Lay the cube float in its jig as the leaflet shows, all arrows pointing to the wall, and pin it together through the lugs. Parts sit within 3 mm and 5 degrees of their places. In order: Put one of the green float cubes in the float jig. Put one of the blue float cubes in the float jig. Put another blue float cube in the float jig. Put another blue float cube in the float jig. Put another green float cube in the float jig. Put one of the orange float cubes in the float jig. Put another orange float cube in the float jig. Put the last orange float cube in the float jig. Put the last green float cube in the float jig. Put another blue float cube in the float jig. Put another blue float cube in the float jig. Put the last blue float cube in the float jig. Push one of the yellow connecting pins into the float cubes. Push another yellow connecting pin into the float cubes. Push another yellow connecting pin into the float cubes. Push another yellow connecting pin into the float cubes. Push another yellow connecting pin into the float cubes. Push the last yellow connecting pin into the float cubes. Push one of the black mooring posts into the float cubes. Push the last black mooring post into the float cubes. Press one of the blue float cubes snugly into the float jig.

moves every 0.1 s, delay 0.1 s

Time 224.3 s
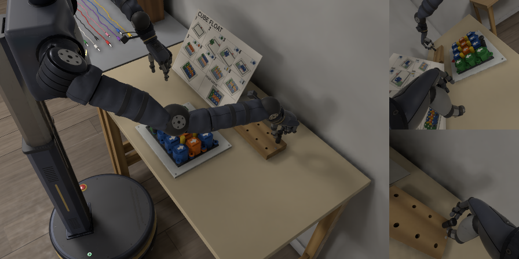C547 R580754479500600500582500557027t515526624i524568625m506568625r490540566l478539560e488694437 L465741549500600500426500568041t515492625i515415625m506457574r490460566l479461560e401668625

R500505500t500503500i500496500m500496500
Rt500502500i500496500m500497500
Ri500496500
Rt500503500i500497500
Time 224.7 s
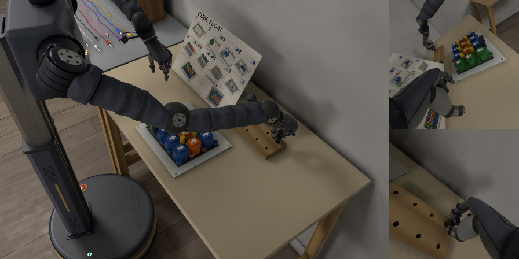C547 R580757479500600500582500557017t515531624i524563625m506562625r490540566l478539560e488694439 L465741549500600500426500568041t515492625i515415625m506457574r490460566l479461560e401668625

Ri500499500
Rt501508498i499497499m500496499r500501498l501500498
R500501500t501514495i498494497m499494497r500500497
Rl501500497
